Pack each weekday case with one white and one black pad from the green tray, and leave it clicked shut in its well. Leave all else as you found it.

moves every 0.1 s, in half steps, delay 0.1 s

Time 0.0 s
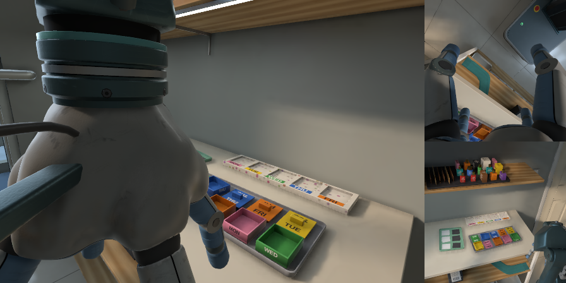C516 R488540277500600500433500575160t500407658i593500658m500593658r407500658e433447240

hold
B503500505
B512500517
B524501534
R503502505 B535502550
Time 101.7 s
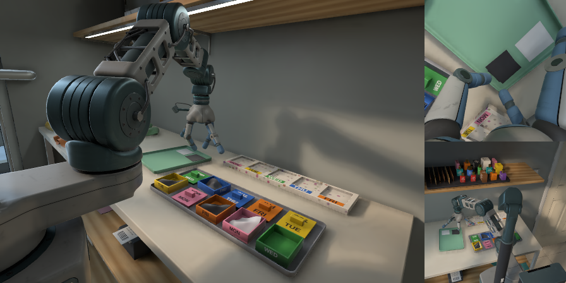C516 R495562450500600500579500562027t500477658i624500638m500523657r376500638e475472385

hold
R493516508499502502500t500496500m500504500
R486534518
R482542522
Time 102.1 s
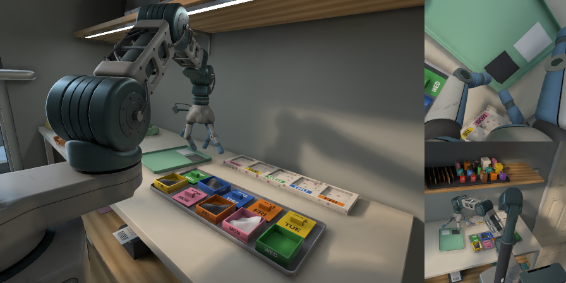C516 R494565452499600500579501561032t500474658i624500638m500526657r376500638e475475387

R483540520500502500500
R490534511
R496528505
R500514500
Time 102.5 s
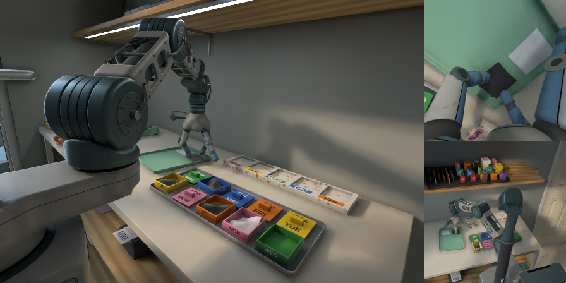C516 R492572455499600499580501560034t500473658i624500638m500527657r376500638e474479391

hold
R500508500
Rm500501501
Rt500486500i502500498m500502500r496500496
Rt500483501m500502501
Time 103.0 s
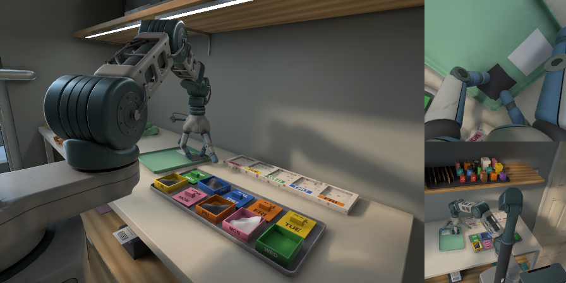C516 R492572455499600500580501560034t500473657i624500638m500526657r376500638e474479391

Rt500481501r497500497
Rt500481501
hold
hold
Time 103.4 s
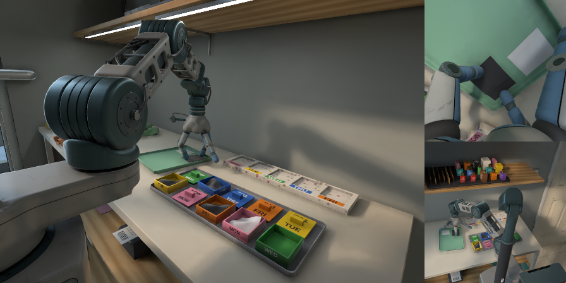C516 R492572455499600500580501560057t500450657i626500636m500526657r373500635e474479391

hold
hold
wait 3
R499508497501498498500
hold
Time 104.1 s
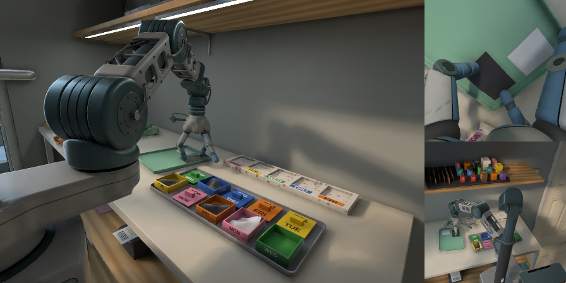C516 R492572455500600500580500561059t500448657i626500636m500526657r373500635e474479391

hold
hold
Rt500475500
hold
Rt500478500
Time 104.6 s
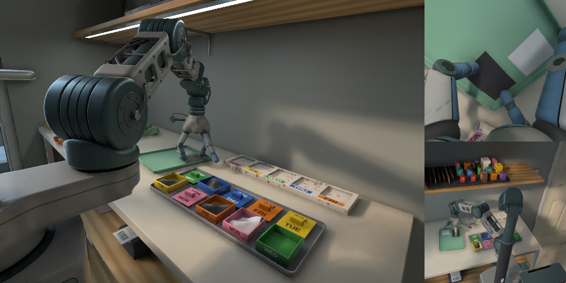C516 R492572455500600500579500561077t500430658i626500636m500526657r373500635e474479391

Rt500487500
Rt500493500
hold
hold
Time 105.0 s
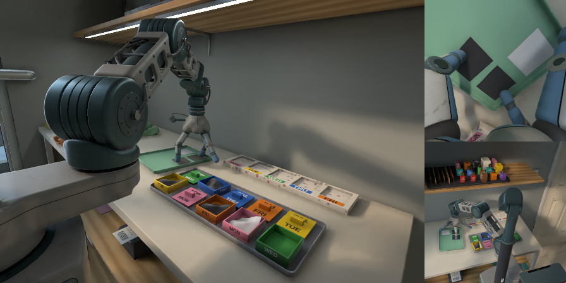C516 R492572455500600501579500561089t500418658i626500636m500526657r373500635e474478391

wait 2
R497482497500508500500t500511500i498500502m500501501r503500503
R494458494500518500500
R486450485500536500500t500511499
R479460474500550500500t500511500
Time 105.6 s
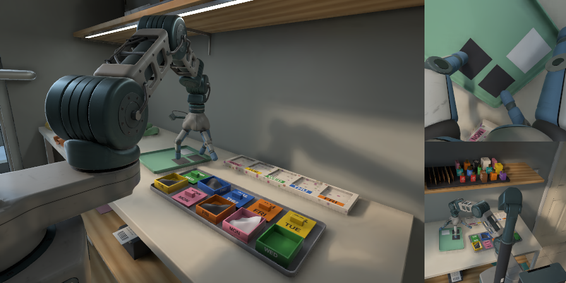C516 R491567454500600501585499553081t500427658i625500637m500527658r375500637e473474388

R472474470500558500500t500512500
R467484466499560502500t500512500e488470471
R466492464497560501500t500512500
R469496460497558501500t500512500
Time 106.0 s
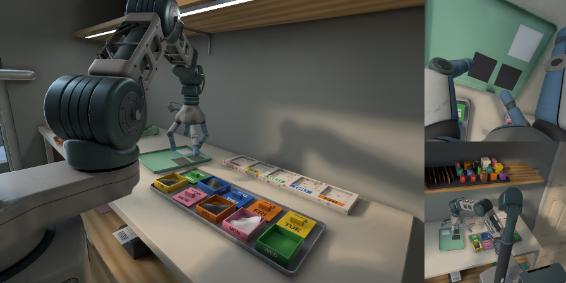C516 R484562446500600500600500508064t500444658i624500638m500527658r375500637e469467382

R466498464500558500500t500512500
R467500466500554500500t500512500
R480500477499534502500t500512500
Rt500512500
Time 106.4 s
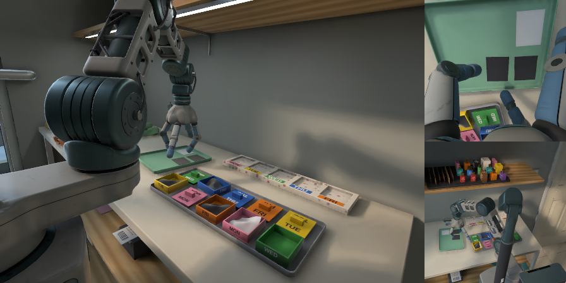C516 R477561440500600501596500472049t500459658i624500638m500527658r375500637e466461377

Rt500512500
Rt500503499m500496498r501500501
Rt500510495i497500503m500482492r503500503
R501502503t500497500i499500500m500509500r501500500
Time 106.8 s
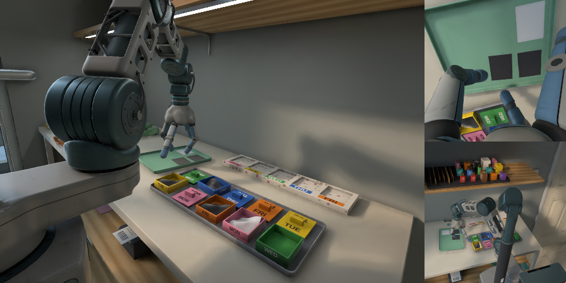C516 R478562439500600500596501472038t500468657i624500638m500525657r376500638e466461377

R503516511t500493501m500515502
R503530522500498500500
R502538526t500496501i501500499
R503538524501496498500
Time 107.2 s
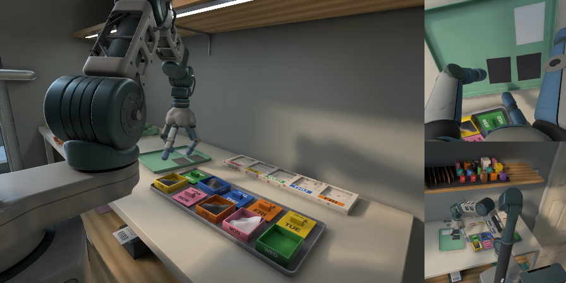C516 R478566443499600500596501472052t500463657i623500639m500535657r376500639e467465382

R503534516
R502528507m500501500
R499516502500500500500
hold
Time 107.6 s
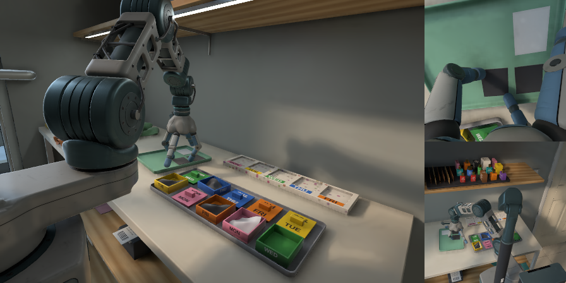C516 R478572445500600500597500474054t500464657i624500638m500536657r376500639e467468385

Rt500499500
hold
Rt500508500i504500495m500492500r495500495
hold
hold
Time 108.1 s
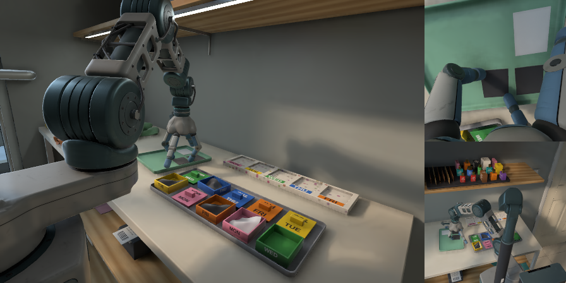C516 R478572445500600500597500474043t500469657i627500636m500532657r373500635e467469385

hold
hold
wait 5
Rt500510502m500493501
hold
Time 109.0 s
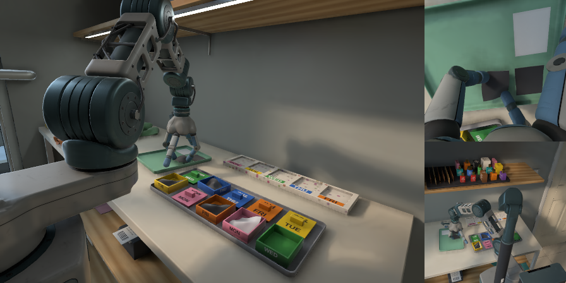C516 R478572446500600500597500474037t500472657i628500634m500528657r372500634e467469385

Rt500511502m500493501
Rt500513498m500493500
Rm500493500
Rm500493500
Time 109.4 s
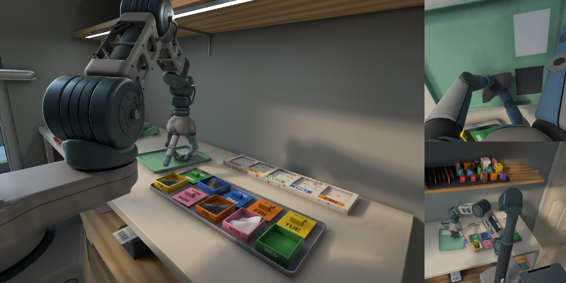C516 R478572446500600500597500474011t500489657i628500634m500519658r372500634e467469385

Rm500493500
Rm500492499
hold
hold
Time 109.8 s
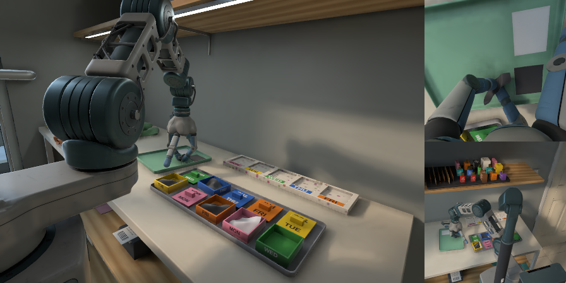C516 R479572445500600500596500474000t500492657i628500634m500511657r372500634e467469385

hold
R501472496500494500500
R504442487500484500500
R520430458500466500500
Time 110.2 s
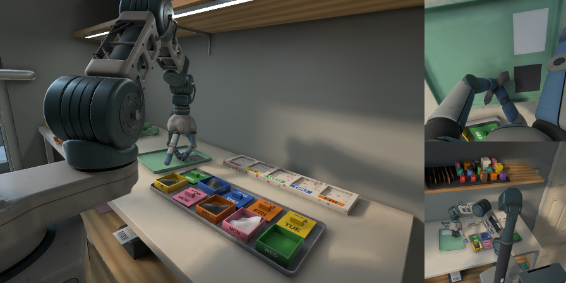C516 R479566444501600500598499479000t500491657i628500634m500511657r372500634e467466382

R535442425499452502500
R548466404499444502500
R551484395498442499500
R552494391498442499500
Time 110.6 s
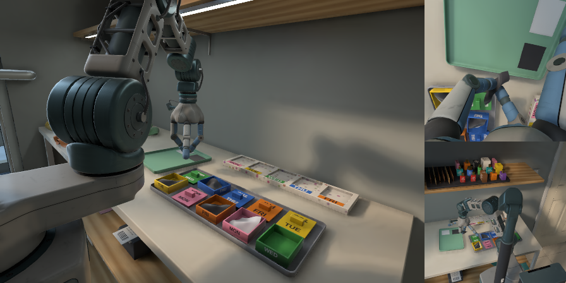C516 R489558423501600501597499523000t500491657i628500634m500510657r372500634e472457365

R552496391497442501500
R552498391497442501500
R552498393498442499500
R552496393498442499500
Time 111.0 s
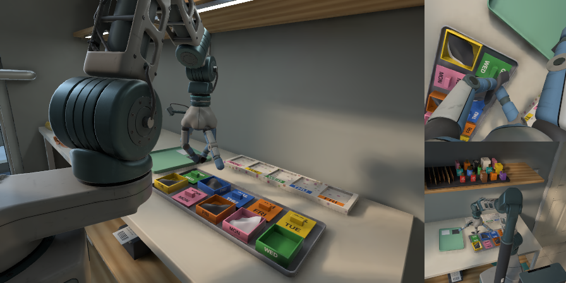C516 R500557400501600501579499561000t500491657i628500634m500510657r372500634e477452347

R552496391497442501500e523488415
R552496393497442501500
R552498393500442500500
R551500395500442500500
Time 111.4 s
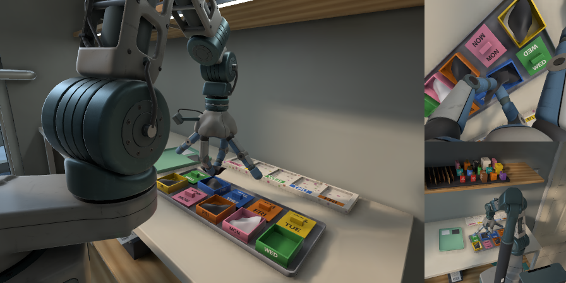C516 R510557380500600501551499586000t500491657i628500634m500510657r372500634e480449329

R552504393498442499500
R551512395498444499500
R547520402498446499500
R539524420498454499500
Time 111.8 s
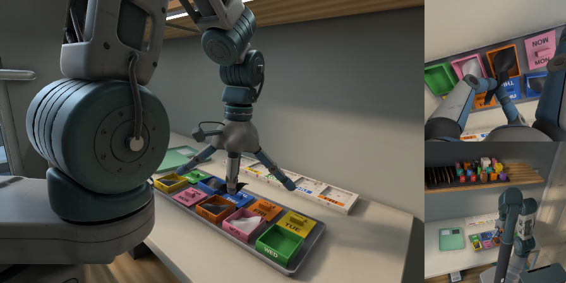C516 R521560356500600500508500600000t500491657i628500634m500510657r372500634e483449316

R528524440498464499500
R517516468498480499500
hold
R500500500
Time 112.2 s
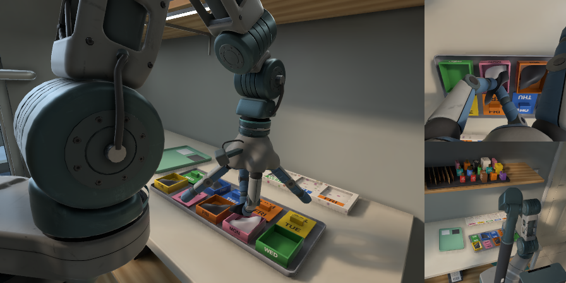C516 R525562350500600500495500600000t500491657i628500634m500510657r372500634e485449313

hold
hold
hold
R500518500500498500500
R501534498502496501500
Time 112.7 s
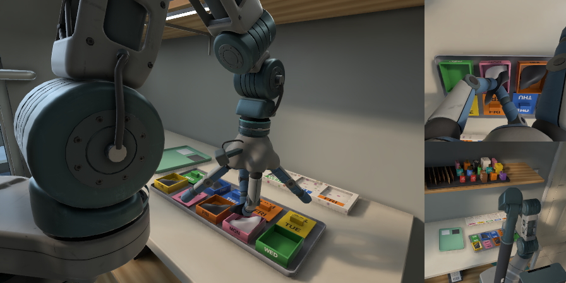C516 R524564350500600500495500600000t500491657i628500634m500510657r372500634e486449314

R500540500
R500532500500498500500
R500518500
R500506500
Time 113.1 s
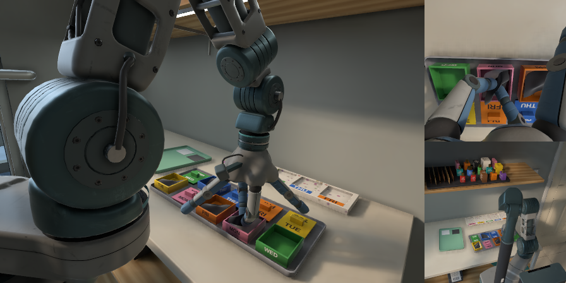C516 R524570350500600500493500600000t500491657i628500634m500510657r372500634e489451317

hold
hold
Rt500489500m500507500
hold
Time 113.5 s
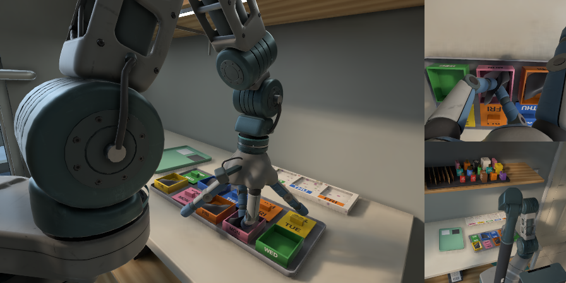C516 R524570350500600500493500600003t500489657i628500634m500511657r372500634e489451317

Rt500487501m500507500
Rm500507500
Rm500508500
hold
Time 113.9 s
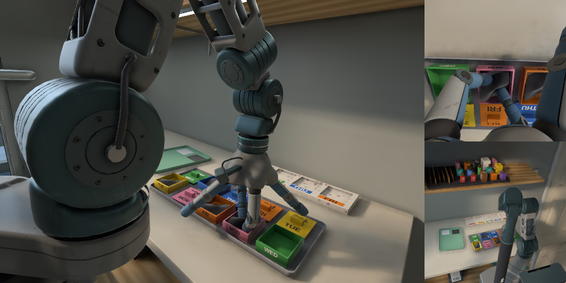C516 R524570350500600500493500600025t500476658i628500634m500520657r372500634e489451317

hold
hold
hold
R498468506500496500500t500502499i496500504m500499499r504500504
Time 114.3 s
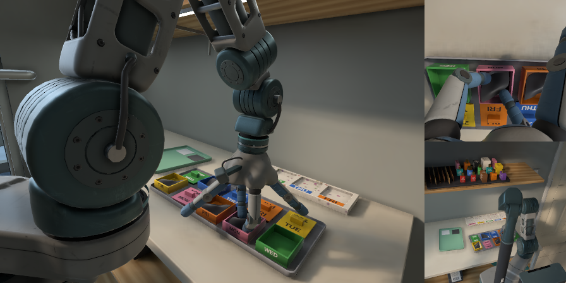C516 R524570350500600500493500600029t500476658i628500634m500524657r372500634e489451317

R494440517500492500500t500501500m500499500
R481438551500482500500
R468458584499472502500
R463478608499468502500
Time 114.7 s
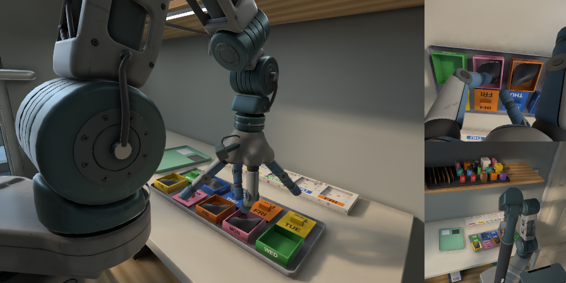C516 R520559363500600500478500597027t500477658i624500638m500523657r375500637e484449317

R459490613500466500500
R459496613500466500500
R459498613500468500500
R462498612500468500500
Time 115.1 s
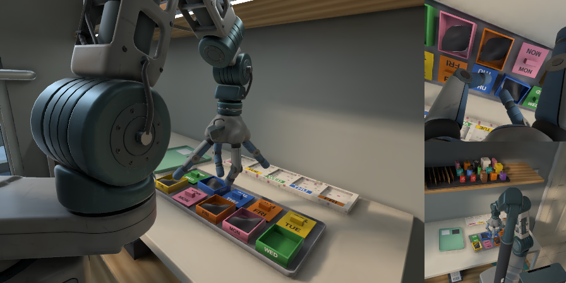C516 R511558387500600499455500589027t500477658i624500638m500523657r375500637e484451332

R462498612502468501500
R460498611503468499500
R460498611503468499500
R459496613502466501500e492532577
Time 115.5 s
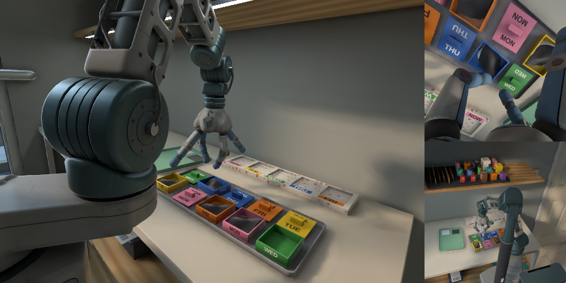C516 R504557407500600500437500578027t500477658i624500638m500523657r375500637e482455349

R460496611500466500500
R460498611500468500500
R459498613503468499500
R461498613503468499500
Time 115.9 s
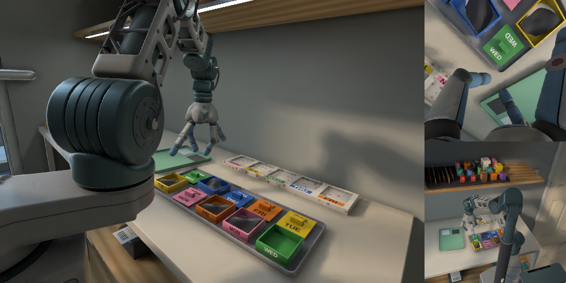C516 R495557431500600499420500560027t500477658i624500638m500523657r375500637e479463367

R462498612502468501500
R460500611502468501500
R460504611503468499500
R460510609503468499500
